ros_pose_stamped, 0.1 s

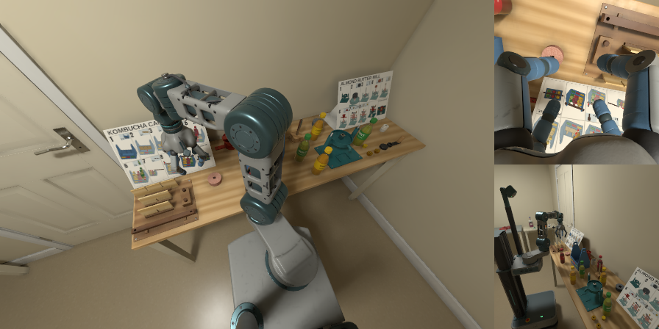R 435 292 246, -1 -1 -100, 40 92 -1, 75, tips 0 -44 158, 49 0 158, 0 49 158, -49 0 158. Base. Camera 13 149 733, 59 -11 -80, -19 -98 0
pose: {position: {x: 0.4349, y: 0.2917, z: 0.2464}, orientation: {x: -0.204, y: -0.979, z: 0.005, w: 0.002}}
gripper: {position: 0.0747}
thumb: {thumb_x: 0.0000, thumb_y: -0.0445, thumb_z: 0.1577}
index: {index_x: 0.0493, index_y: 0.0000, index_z: 0.1579}
middle: {middle_x: 0.0000, middle_y: 0.0493, middle_z: 0.1579}
ring: {ring_x: -0.0493, ring_y: 0.0000, ring_z: 0.1579}
base: {forward: 0.0000, left: 0.0000, turn_left: 0.000}

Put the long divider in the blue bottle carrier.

pose: {position: {x: 0.4445, y: 0.3360, z: 0.2143}, orientation: {x: -0.238, y: -0.971, z: 0.000, w: -0.002}}
gripper: {position: 0.0526}
thumb: {thumb_x: 0.0000, thumb_y: -0.0315, thumb_z: 0.1577}
index: {index_x: 0.0363, index_y: 0.0000, index_z: 0.1579}
middle: {middle_x: 0.0000, middle_y: 0.0362, middle_z: 0.1579}
ring: {ring_x: -0.0363, ring_y: 0.0000, ring_z: 0.1579}
